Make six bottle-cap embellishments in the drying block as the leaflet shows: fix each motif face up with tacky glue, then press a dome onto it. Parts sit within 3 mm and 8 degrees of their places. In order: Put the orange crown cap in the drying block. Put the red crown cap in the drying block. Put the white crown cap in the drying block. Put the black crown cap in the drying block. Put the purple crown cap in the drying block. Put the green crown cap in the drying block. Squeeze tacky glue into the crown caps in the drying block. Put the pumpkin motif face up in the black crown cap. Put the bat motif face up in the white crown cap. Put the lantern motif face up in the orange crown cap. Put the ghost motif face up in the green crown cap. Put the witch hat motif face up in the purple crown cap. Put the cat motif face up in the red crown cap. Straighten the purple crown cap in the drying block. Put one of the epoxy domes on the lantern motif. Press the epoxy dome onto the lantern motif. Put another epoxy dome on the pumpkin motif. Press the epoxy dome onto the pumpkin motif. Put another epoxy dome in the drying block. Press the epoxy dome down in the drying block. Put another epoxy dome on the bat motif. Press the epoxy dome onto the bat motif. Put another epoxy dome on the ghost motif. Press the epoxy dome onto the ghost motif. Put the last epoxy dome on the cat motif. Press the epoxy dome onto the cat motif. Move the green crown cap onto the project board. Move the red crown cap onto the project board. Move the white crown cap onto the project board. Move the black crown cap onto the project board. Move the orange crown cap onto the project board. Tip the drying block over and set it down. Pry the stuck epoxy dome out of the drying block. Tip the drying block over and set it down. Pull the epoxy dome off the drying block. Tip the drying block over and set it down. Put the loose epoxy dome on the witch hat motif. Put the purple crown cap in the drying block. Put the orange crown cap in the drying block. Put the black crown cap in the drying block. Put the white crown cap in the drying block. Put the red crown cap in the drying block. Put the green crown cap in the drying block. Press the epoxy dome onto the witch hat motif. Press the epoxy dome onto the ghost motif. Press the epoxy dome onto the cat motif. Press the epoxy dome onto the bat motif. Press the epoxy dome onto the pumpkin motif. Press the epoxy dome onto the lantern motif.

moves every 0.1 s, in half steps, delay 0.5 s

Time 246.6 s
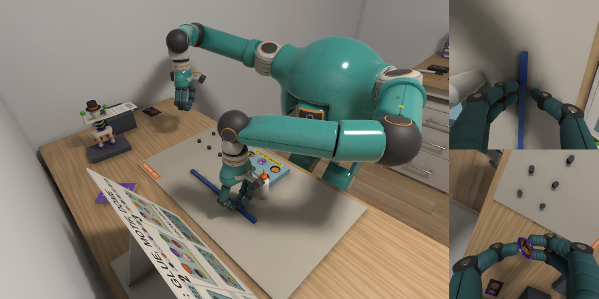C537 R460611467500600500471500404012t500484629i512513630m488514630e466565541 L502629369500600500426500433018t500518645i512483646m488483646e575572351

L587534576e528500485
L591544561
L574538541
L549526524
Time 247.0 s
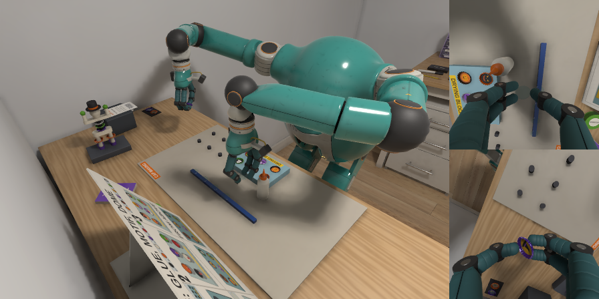C537 R460611467500600500471500404012t500484629i512513630m488514630e466565541 L509616385500600499425499433018t500518645i512483646m488483646e576566351

L523514511
hold
L500500500
hold
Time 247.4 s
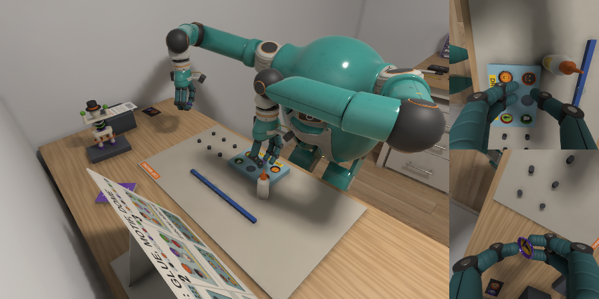C537 R460611467500600500471500404012t500484629i512513630m488514630e466565541 L527624400499600499426499433018t500518645i512483646m488483646e582567348

L499502501
L497508500
L496514499501500499500
L496514499
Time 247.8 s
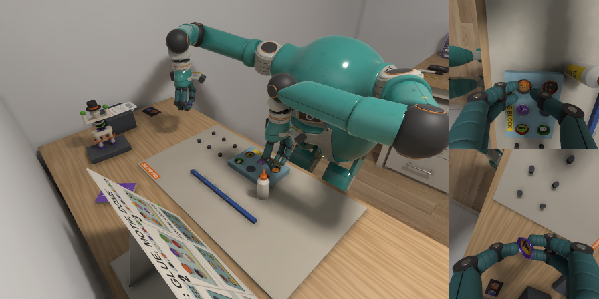C537 R460611467500600500471500404012t500484629i512513630m488514630e466565541 L531626402500600499426499433018t500518645i512483646m488483646e583568347

L499512499t500496499i500501500m500503500
hold
L501502501
hold
